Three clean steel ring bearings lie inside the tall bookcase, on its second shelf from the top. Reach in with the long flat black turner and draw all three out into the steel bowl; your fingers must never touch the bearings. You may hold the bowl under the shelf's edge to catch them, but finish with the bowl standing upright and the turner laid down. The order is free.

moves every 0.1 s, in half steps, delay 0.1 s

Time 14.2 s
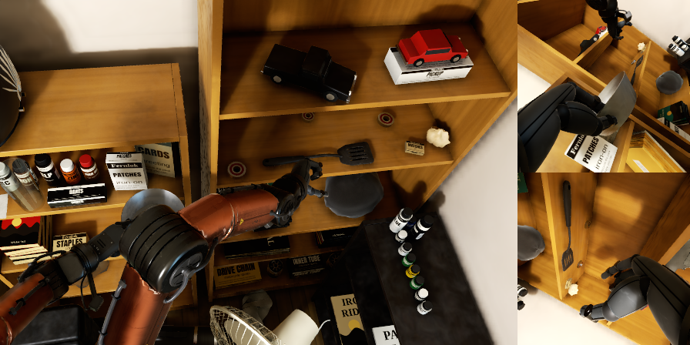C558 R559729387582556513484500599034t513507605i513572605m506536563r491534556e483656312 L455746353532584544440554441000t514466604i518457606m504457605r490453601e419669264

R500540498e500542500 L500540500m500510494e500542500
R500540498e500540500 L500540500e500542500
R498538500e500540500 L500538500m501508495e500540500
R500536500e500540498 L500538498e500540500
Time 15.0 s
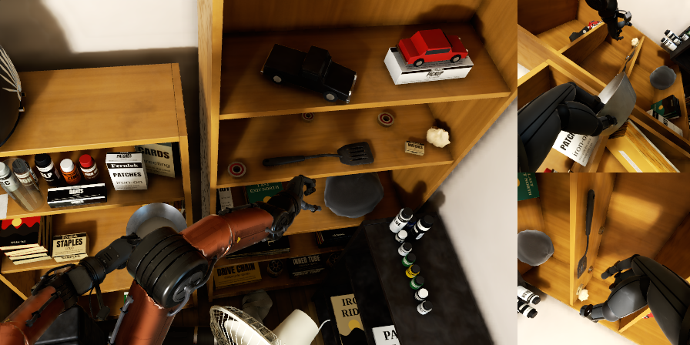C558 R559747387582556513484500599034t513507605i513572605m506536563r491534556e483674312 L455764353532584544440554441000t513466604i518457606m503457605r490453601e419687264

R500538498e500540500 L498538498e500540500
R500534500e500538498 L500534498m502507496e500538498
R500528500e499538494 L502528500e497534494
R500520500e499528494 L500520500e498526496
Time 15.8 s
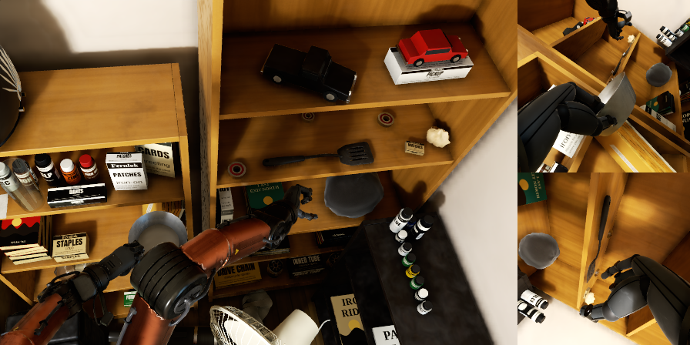C558 R559756386582556513484500599034t513507605i513572605m506536563r491534556e483684311 L455773353532583544440555441000t513466604i518456606m502457605r490453601e419697263

L500502500m502508495
hold
R498500500t500504500i500496500
R495502509t500508500i500492500m500500499r500500499 Lm501510495
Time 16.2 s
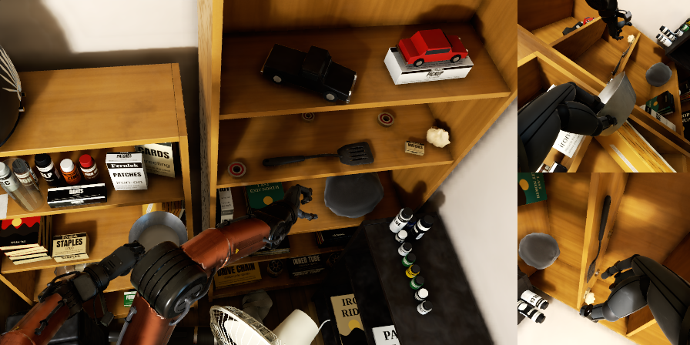C558 R559756387582556513484500599034t513507605i513571605m506536563r491534556e483684311 L455773353532584544440554441000t513466604i518456606m504457605r490453601e419697263

R490504521500498500500t500503500i500496500
R480506542500494500500t500511499i501488499 Lm499511494
R472508561500494502500t500499500i500501500 Li497520490m497513492
R465512574500492502500i500503500m500500501r500500501
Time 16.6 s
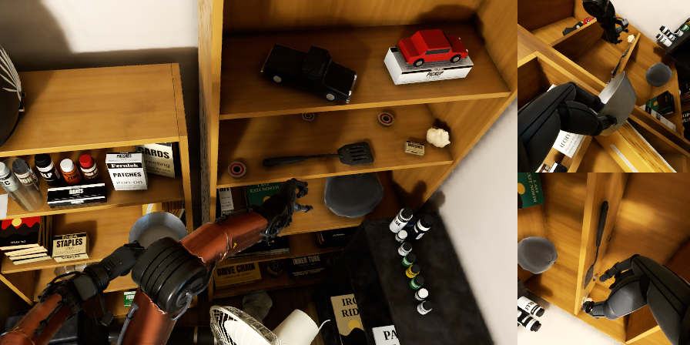C558 R555758395581556515481500598020t513516604i513561605m506536562r491534555e482686316 L455773353532584544440554441000t513466604i518457606m505457605r491453601e419697263

R460514582500492500500 Lm499510494
R460514584500492500500
R460514584500492502500
R463518580500492502500 Lm498512492
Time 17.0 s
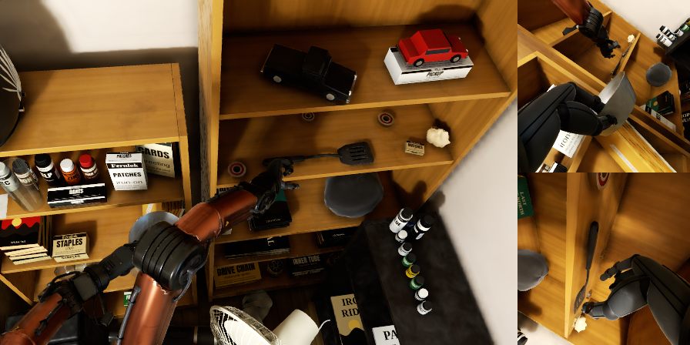C558 R546761414580557520476500597028t513511605i513567605m506536563r491534556e480693326 L455773353532584544440554441000t514466604i519456606m507457605r491454601e419697263

R469520571500494500500
R477522556
R484524542500498500500 Lm501508495
R492526525
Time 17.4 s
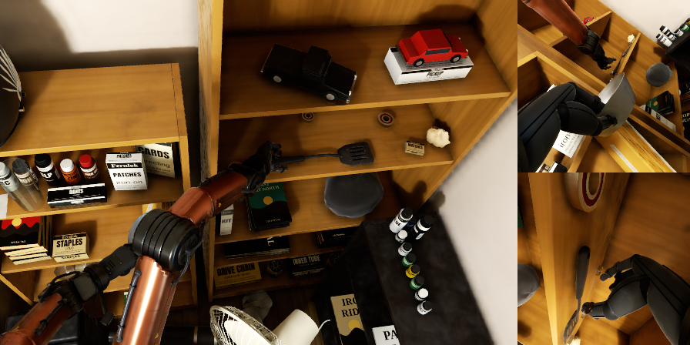C558 R541766427579557522473500596028t513511605i513567605m506536563r491534556e478700336 L455774353532584544440554441000t513466604i519456606m503458605r490454601e419697263

R497526512
R498524504 Lm500510494
R500522500
R500514498
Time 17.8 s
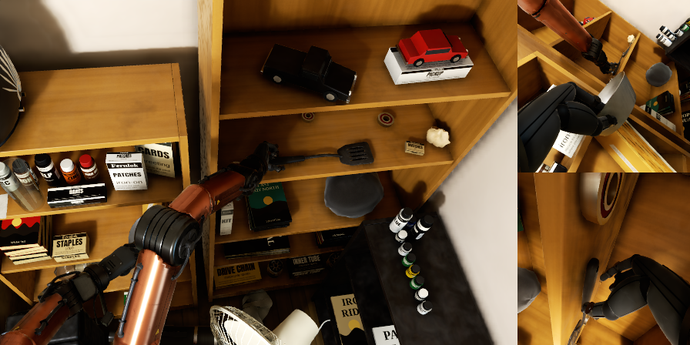C558 R541771429579557522473500596028t513511605i513567605m506536563r491534556e478703339 L455774353532584544440554441000t513466604i519456606m505457605r491454601e419697263

R500508498
R500504498
hold
R500500500
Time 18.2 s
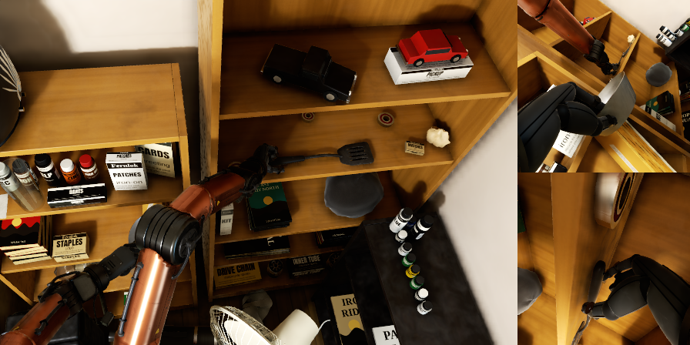C558 R541773428579557522472500596028t513511605i513567605m506536563r491534556e478704339 L455774353532584544440554441000t513466604i519456606m505457605r491454601e419697263

hold
Rt500502500i500499500
R500500500t500508499i500493499m500500499r500500499
R500504500t500501500i500499500
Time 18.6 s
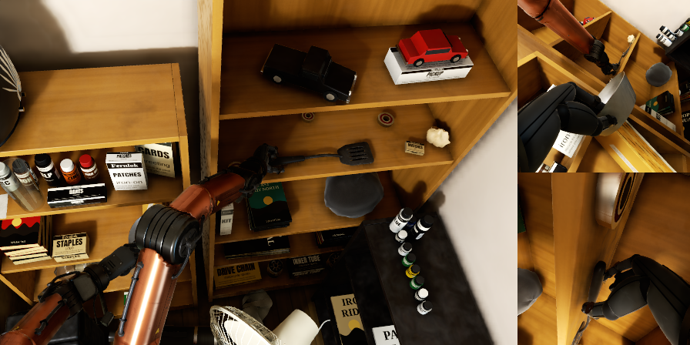C558 R541773429579557522472500596025t513513605i513566605m506536563r491534556e478704339 L455774353532584544440554441000t513466604i519456606m505457605r491454601e419697263

R500506498t500510499i501490499
R500506498t500498500i500502500
R500506500i500502500
R500506500m500500501r500500501
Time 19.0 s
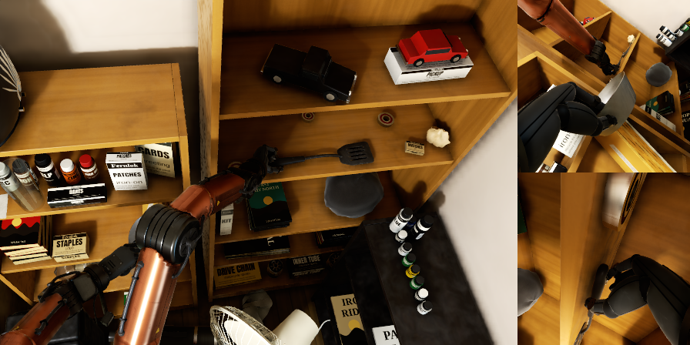C558 R541774429579557522472500596021t513516604i513563605m506536562r491534555e478705340 L455774353532584544440554441000t513466604i519456606m505457605r491454601e419697263

R500506498t500497500
R500508498
R500498500t501498500
hold
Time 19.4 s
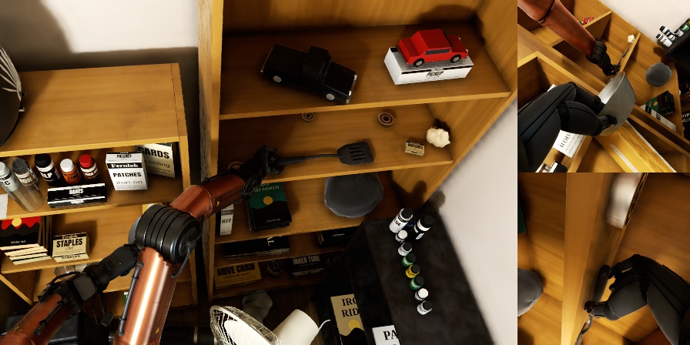C558 R541775428579557522473500596024t512514604i512565605m506536563r491534556e478705340 L455773353532584544440554441000t513466604i519456606m505457605r491454601e419697263

hold
hold
hold
hold
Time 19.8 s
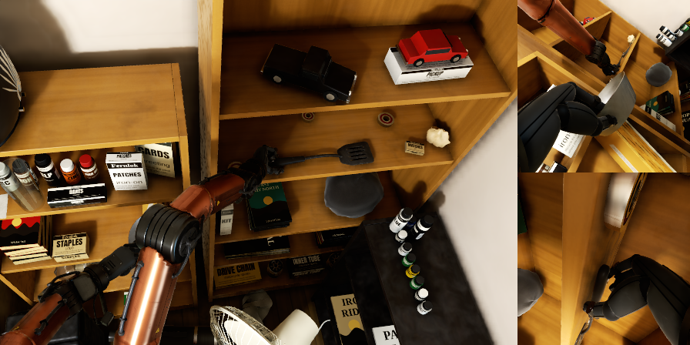C558 R541775429579557522472500596025t512513604i513565605m506536563r491534556e478705340 L455774353532584544440554441000t513466604i519456606m505457605r491454601e419697263

Rt501505500i500496500
Rt500505500
Ri500496500
Rt500504500i500496500
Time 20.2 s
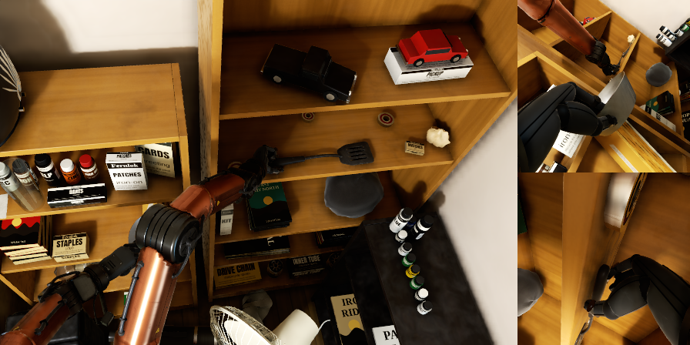C558 R541775429579557522472500596019t512517604i513561605m506536563r491534556e478705340 L455774353532584544440554441000t513466604i519456606m505457605r491454601e419697263

Rt501504500i500496500
Ri500496500
Rt500504500i500496500
Rt500504500i500496500
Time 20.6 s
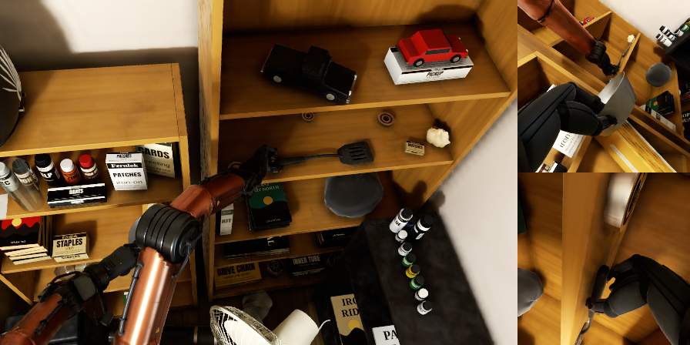C558 R541775429579557522472500596014t512520604i513557605m506536563r491534556e478705340 L455774353532584544440554441000t513466604i519456606m505457605r491454601e419697263

Rt500504500i500496500
Rt500501500i500499500
Rt501505499i501495499m500500498r500500499
Rt501510497i501491497m500500497r500500497
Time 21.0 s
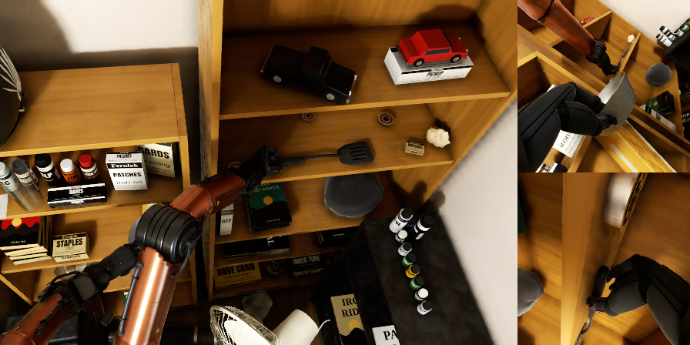C558 R541775429579557522472500596012t512522605i513556606m506536562r491534556e478705340 L455774353532584544440554441000t513466604i519456606m505457605r491454601e419697263

hold
Rt501508498i501491498m500500497
Rt501505499i501495499m500500497r500500498
Rr500500498
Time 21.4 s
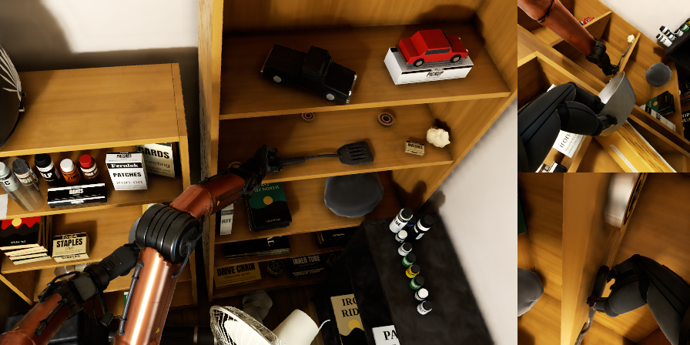C558 R541775429579557522472500596011t512523604i513555605m506536559r491534553e478705340 L455774353532584544440554441000t513466604i519456606m505457605r491454601e419697263

Rm500500498r500500498
Rm500501498r500501498
hold
hold
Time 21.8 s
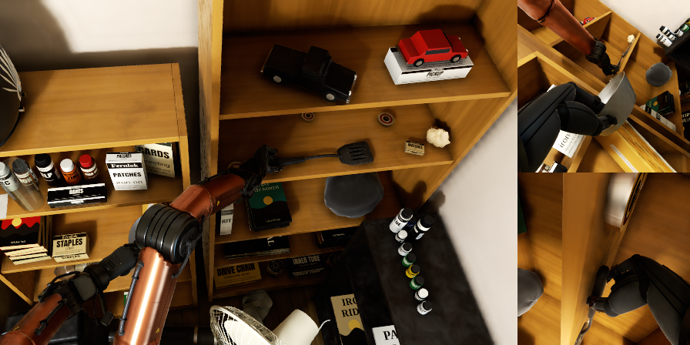C558 R541775429579557522472500596011t512522604i513556605m506537556r491535550e478705340 L455774353532584544440554441000t513466604i519456606m505457605r491454601e419697263

Rt501507499i501493499
Rt501512497i502488497
Rt501516496i502484495m500500499r500501498
Rm500500498
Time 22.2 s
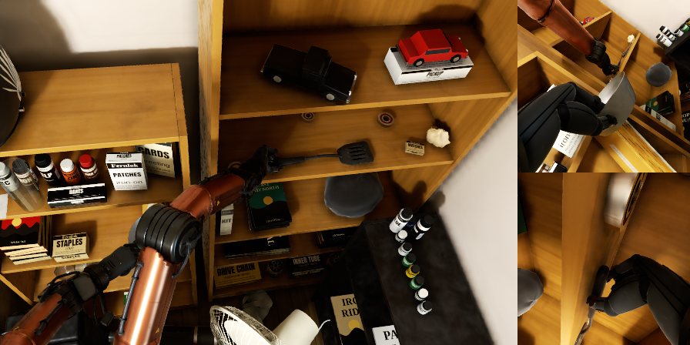C558 R541775429579557522472500596010t512523604i513555605m506537556r491535550e478705340 L455774353532584544440554441000t513466604i519456606m505457605r491454601e419697263

Rt501516495i502483494
Rt502516495m500500498r500500499
R502496498r500500499
R502494500
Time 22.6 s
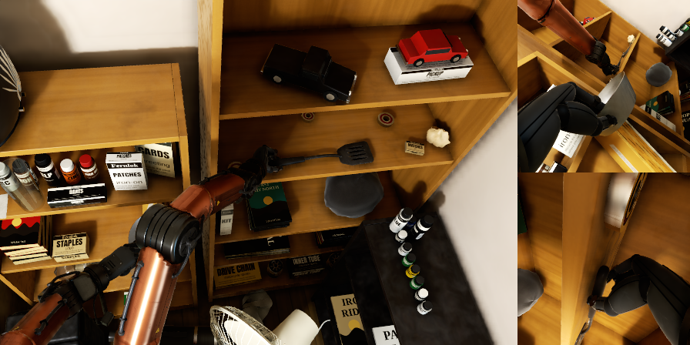C558 R541774429579557522472500596010t512523604i512555605m506537553r491536548e478705340 L455774353532584544440554441000t513466604i519456606m505457605r491454601e419697263

R504488500
R506480499
R510476501
R510476501
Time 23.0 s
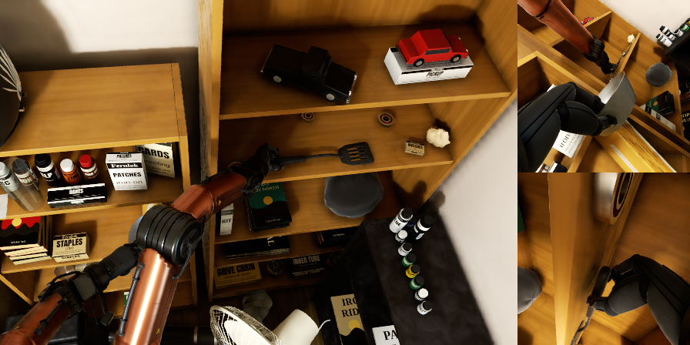C558 R542771429579557522472500596010t512523604i513555605m506537553r491536547e479704339 L455774353532584544440554441000t513466604i519456606m505457605r491454601e419697263

R508482499
R504486500
hold
hold
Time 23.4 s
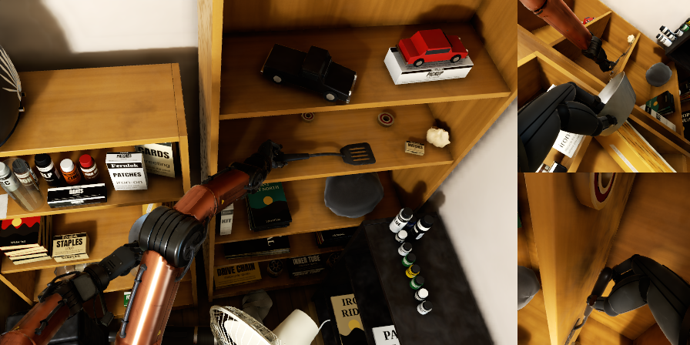C558 R543768429579557522472500596010t513523604i513555605m506537553r491536547e480703338 L455774353532584544440554441000t513466604i519456606m505457605r491454601e419697263

hold
Rt499513500i503494501m499499505
hold
Ri504493500m499499505
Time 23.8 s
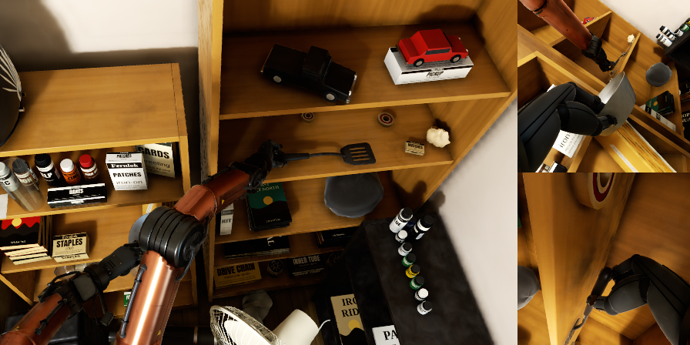C558 R543768429579557522472500596009t512525606i514558607m505536557r491536547e480703338 L455774353532584544440554441000t513466604i519456606m505457605r491454601e419697263

Rt500510499i502490498m500498504
Rt501509499i501489498m500498504
Ri501490499m500498503
Rt502510498i501491499m500498503
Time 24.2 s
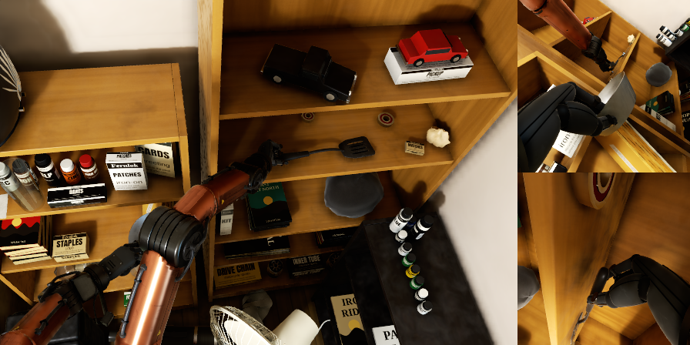C558 R543768429579557522473500596008t512525607i517558608m505534561r491536547e480703338 L455774353532584544440554441000t513466604i519456606m505457605r491454601e419697263

hold
hold
Rt503521492i500498499m500500505
Rt505531488i500489498m500500506
